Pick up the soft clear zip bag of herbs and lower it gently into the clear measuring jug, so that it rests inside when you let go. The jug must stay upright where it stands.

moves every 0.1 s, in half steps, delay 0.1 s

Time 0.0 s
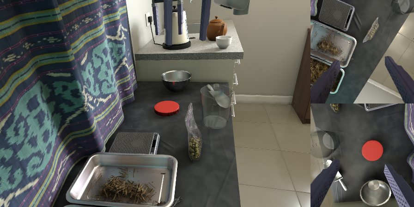C528 R510538453500600495411502545080e545482499 L517530382494600506594504533080e559476339

hold
R500496500 L500496500
R500484500e500484500 L500484500e500484500
R500468500e500468500 L500470500e500468500
R500454500e500456500 L498454500e498460500
R500500500e500496500 L500500500e502488500
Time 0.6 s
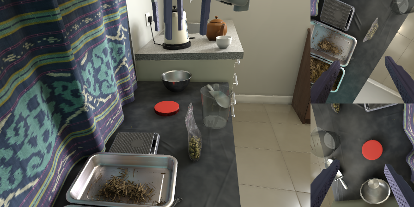C528 R510532453500600495411502545080e545476499 L517524382494600506594504533080e559471339

Re500518500 Le500516500
hold
hold
hold
L500504500500500500460
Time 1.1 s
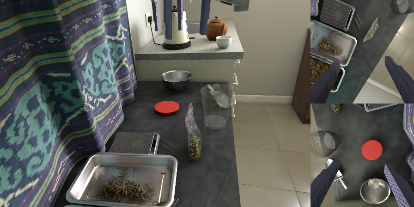C528 R510534453500600495411502545080e545479499 L517526382494600506594504533080e559473339

L502518504502506502500
L503534508506512503500
L506558515509522505500
L506574521511528507500
L509586523513532510500
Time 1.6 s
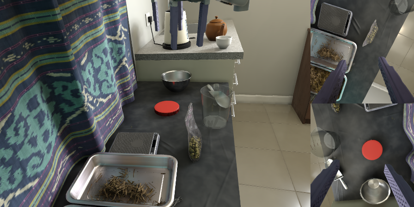C528 R510534453500600495411502545080e545479499 L518538385492599512598505520048e561469339

L509592525515532510500
L511594525515534510500
L511592525515534510500
L511594525515534510500
L509592523515532510500
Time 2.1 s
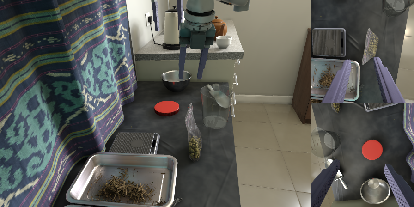C528 R510534453500600495411502545080e545479499 L520561391490596527599513491040e559477339

L510582521513530510500
L508566517511524509500
L507548513507518507500
L503530508504510502500
hold
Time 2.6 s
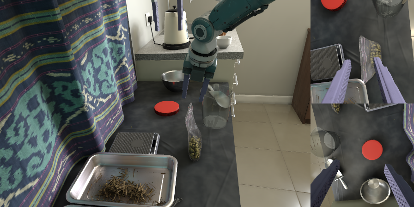C528 R510534453500600495411502545080e545479499 L522577395491592537594520474040e559489341

L500504500500502500500
hold
L500500500
hold
L498508502500500500497
L495524505
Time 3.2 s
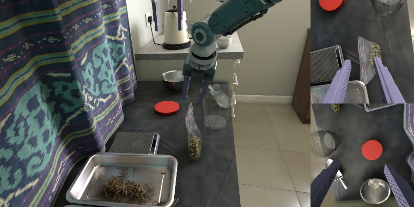C528 R510534453500600495411502545080e545479499 L522578396491592538594520473040e559490341

L493540507500502500500
L491552509500504502497
L491558507500502502497
L491556507500500500497
L489548505500500500497
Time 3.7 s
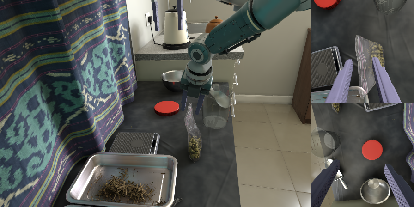C528 R510534453500600495411502545080e545479499 L520591398491592538594521472033e559502346

L492536503500500500497
L496524502500500500497
L498510500500500500497
L500502500500500502497
hold
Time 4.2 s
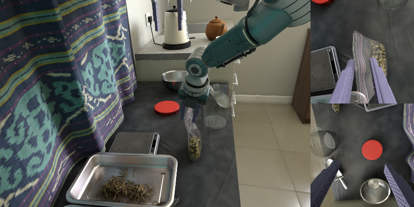C528 R510534453500600495411502545080e545479499 L519596398491592538593521471025e558507348

L500500500500500500497
hold
L500500500500500500497
hold
L500500500500500500497
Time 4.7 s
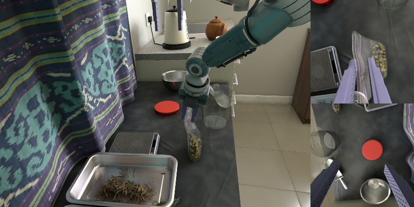C528 R510534453500600495411502545080e545479499 L519596398491592538593521471019e558507348

hold
L500500500500500500497
L500500500
L500500500500500500497
hold
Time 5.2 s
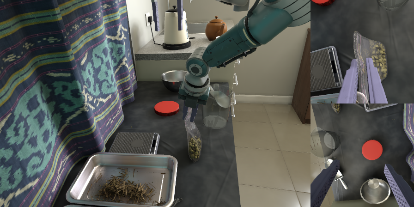C528 R510534453500600495411502545080e545479499 L519596398491592538593521471010e558507348

L500500500500500500497
hold
L500500500500500500497
hold
hold
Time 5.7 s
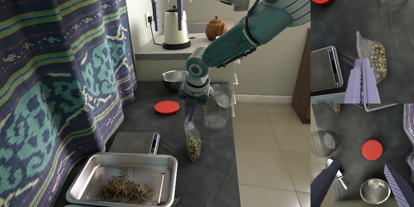C528 R510534453500600495411502545080e545479499 L519596398491592538593521471002e558507348

hold
hold
L500500500500500500507
hold
hold
hold
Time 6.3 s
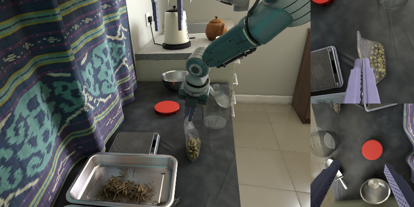C528 R510534453500600495411502545080e545479499 L519596398491592538593521471002e558507348

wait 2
R500498500 L500498500
R500490500e500490500 L500490500e498488500
R500474500e500474500 L500474500e498474500
R500460500e500460500 L498460500e500460500
R500448500e500452500 L500448500e500450498
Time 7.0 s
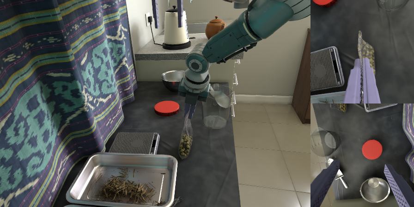C528 R510530453500600495411502545080e545474499 L519591398491592538593521471002e558502348

R500446500e500450500 L500446500e500448498
R500448500e500450500 L500448500e500450498
R500452500e500452500 L500452500e500452500
R500454500e500452500 L500454500e500454500
R500454500e500454500 L500454500e500454500
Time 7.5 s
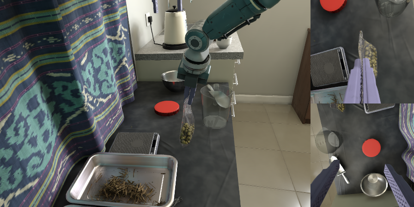C528 R510516453500600495411502545080e545461499 L519578398491592538593521471002e558489348

R500456500e500456500 L500454500e500456500
R500458500e500458500 L500458500e500456502
R500468500e500462500 L500468500e499464506
R500484500e500478500 L500484500
hold
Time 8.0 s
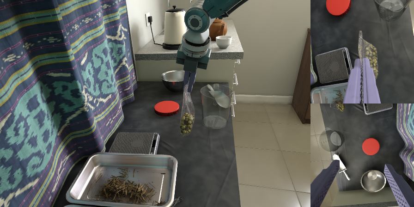C528 R510507453500600495411502545080e545452499 L519569398491592538593521471002e558479348

hold
hold
hold
hold
hold
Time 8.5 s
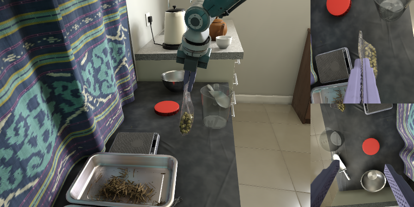C528 R510508453500600495411502545080e545452499 L519569398491592538593521471002e558480348

hold
hold
hold
hold
hold
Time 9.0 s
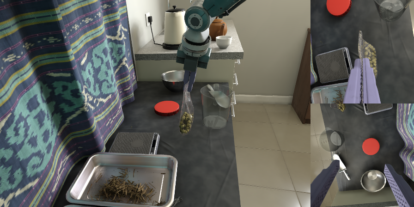C528 R510508453500600495411502545080e545452499 L519569398491592538593521471002e558480348

hold
hold
hold
hold
hold
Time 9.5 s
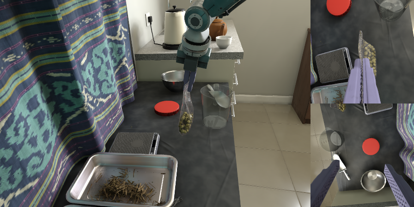C528 R510508453500600495411502545080e545452499 L519569398491592538593521471002e558480348

hold
hold
hold
hold
hold
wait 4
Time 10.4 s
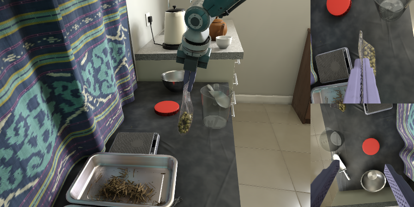C528 R510508453500600495411502545080e545452499 L519569398491592538593521471002e558480348

hold
hold
hold
hold
hold
hold
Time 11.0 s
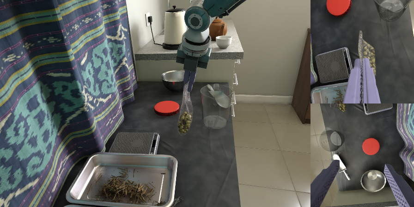C528 R510508453500600495411502545080e545452499 L519569398491592538593521471002e558480348

L509486509498500498500
L516470518497500494500
L527452529495500489500
L533444540497498488500
L548446554495498487500
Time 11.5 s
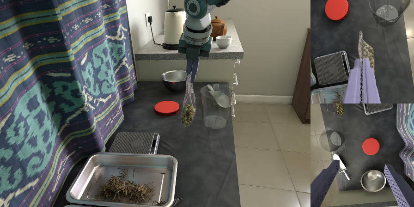C528 R510508453500600495411502545080e545452499 L523561404496593536595515471002e558476347

L558456567496500485500
L565474578497500488500
L569490583499498490500
L569500581499498492500
L567502580499500492500
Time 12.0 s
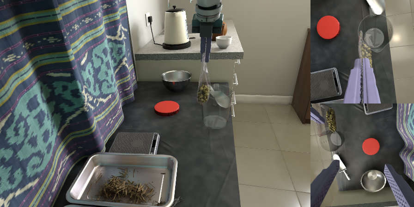C528 R510508453500600495411502545080e545452499 L540555423505594533596505472002e557485353

L558502571499500492500
L549504560499498494500
L535508540498500496500
L525510527
L511506511500500498500
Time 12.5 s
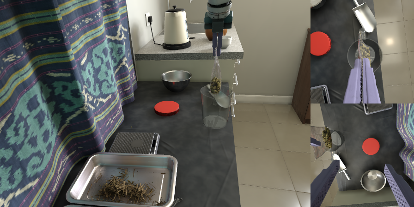C528 R510507453500600495411502545080e545452499 L551556436509594532596500472002e558495363

hold
hold
hold
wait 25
L500502502
L500512500
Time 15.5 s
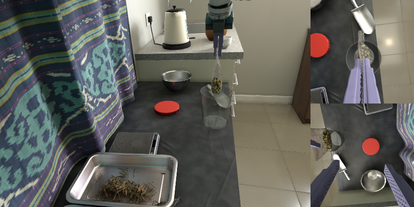C528 R510507453500600495411502545080e545452499 L551557437509594532596500473002e558496364

L500522500
L502526500
L502526502
L501528506
L503532508
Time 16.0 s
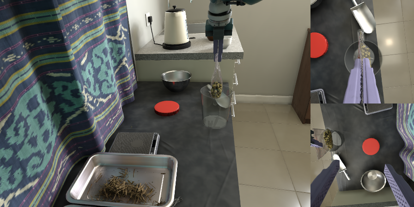C528 R510507453500600495411502545080e545452499 L551563437509594532596500472002e560497365

L503540506
L502548502
L500556502
L500560502
L500564500
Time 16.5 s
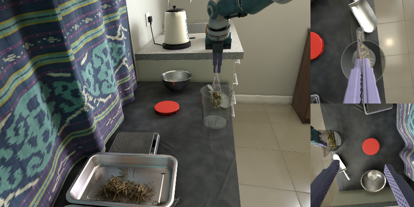C528 R510507453500600495411502545080e545452499 L552576438510594532596500472002e561500369

L500564500
L500560500
L500554502
L500548502
L500542502
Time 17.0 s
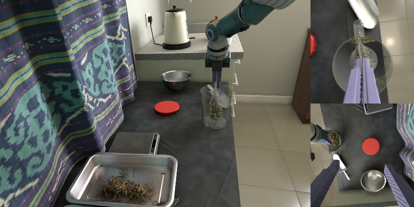C528 R510507453500600495411502545080e545452499 L552591439509594532596500472002e563504376

L500536500
L498528498
hold
L500504500
hold
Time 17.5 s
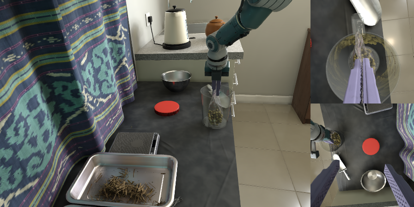C528 R510507453500600495411502545080e545452499 L552596439509594532596500473002e563505379

hold
hold
hold
hold
hold
hold
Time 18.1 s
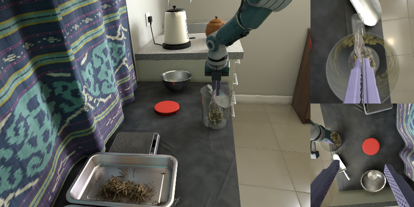C528 R510507453500600495411502545080e545452499 L552596439509594532596500473002e563505379

hold
hold
hold
hold
hold
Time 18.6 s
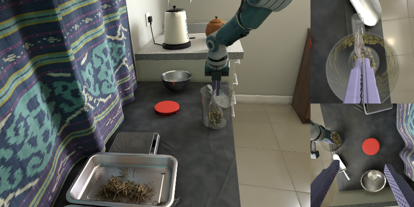C528 R510507453500600495411502545080e545452499 L552596439509594532596500473002e563505379

hold
L500500500500500500524
hold
hold
hold
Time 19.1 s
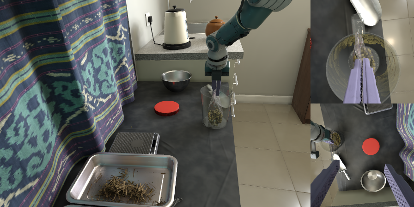C528 R510507453500600495411502545080e545452499 L552596439509594532596500473003e563505379

hold
hold
hold
hold
L500494500
L500476500
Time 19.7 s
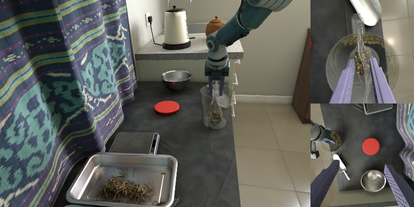C528 R510507453500600495411502545080e545452499 L552596439509594532596500473026e563505379

L500454498500500500540
L499428494500500500540
L497414490500500500540
L496412485500500500540
L496422483500500500540
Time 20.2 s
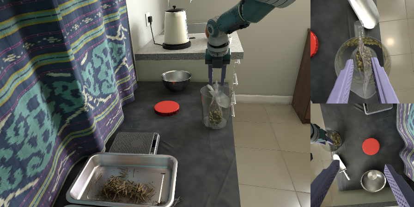C528 R510507453500600495411502545080e545452499 L551581437509594532596500473040e562500369

L496442485500500500536
L495464491
L498482496
hold
hold
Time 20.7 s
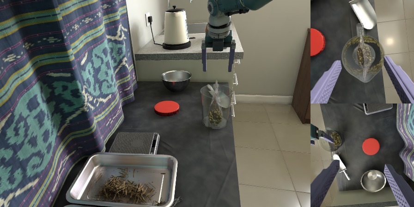C528 R510507453500600495411502545080e545452499 L551569434509594532596500472080e560497364

hold
hold
hold
hold
hold
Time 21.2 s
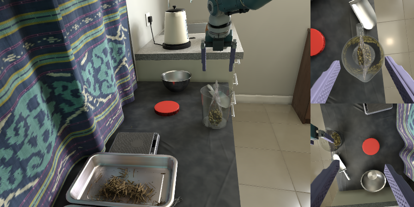C528 R510507453500600495411502545080e545452499 L551570434509594532596500472080e560497364

hold
hold
hold
hold
hold
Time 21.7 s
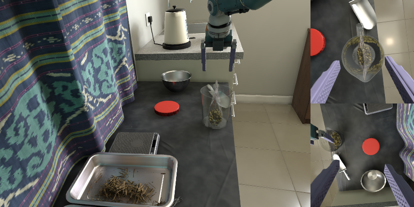C528 R510507453500600495411502545080e545452499 L551570434509594532596500472080e560497364

done
